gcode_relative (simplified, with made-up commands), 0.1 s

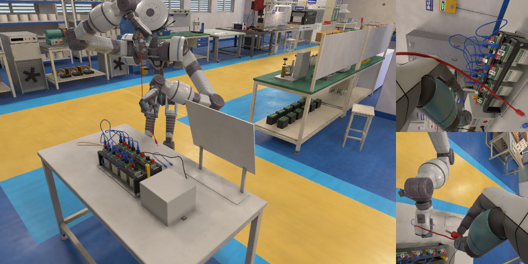R 618 86 643, 48 -8 -87, -36 89 -27, 0, tips 22 43 153, 25 70 155, 9 56 79. L 686 161 281, 57 49 -66, -76 62 -19, 17, tips 21 -32 154, 23 -84 155, 9 -54 93. Base. Camera 2145 642 920, -89 -12 -44, -15 99 3

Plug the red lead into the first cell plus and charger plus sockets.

T1 G91 G1 X11.8 Y19.6 Z9.5 A0.6 B-1.0 C-1.6 S0.0
T2 G91 G1 X-2.7 Y-1.7 Z0.4 A2.0 B1.5 C-1.5 S17.4
